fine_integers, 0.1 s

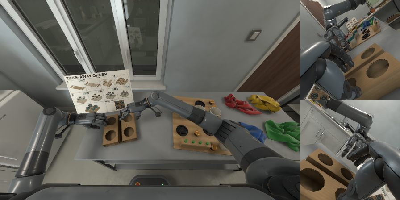R 458 129 113, -11 47 -88, -19 86 48, 90, tips 17 -8 123, 28 100 126, 6 96 125, -13 40 67. L 415 297 91, 9 -45 -89, -19 87 -46, 44, tips 17 -17 124, 26 -77 124, 6 -77 124, -15 -77 121. Base. Head 0 49. Camera 128 0 654, 66 0 -75, 0 -100 0
45764,12914,11328,3315,-29727,-7547,8973,1682,-822,12325,2842,9982,12551,560,9620,12525,-1307,3999,6701,41493,29739,9125,-3188,29952,-7321,4364,1664,-1702,12360,2631,-7720,12432,560,-7712,12443,-1528,-7715,12136,0,0,0,8,8493

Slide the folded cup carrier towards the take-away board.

45768,12911,11314,3314,-29728,-7549,9600,1682,-1264,12226,2867,10645,12329,560,10602,12483,-1306,3999,6690,41504,29745,9084,-3188,29951,-7319,4380,1672,-1723,12361,2659,-7663,12429,560,-7659,12440,-1549,-7685,12134,-1,0,2,-6,8497
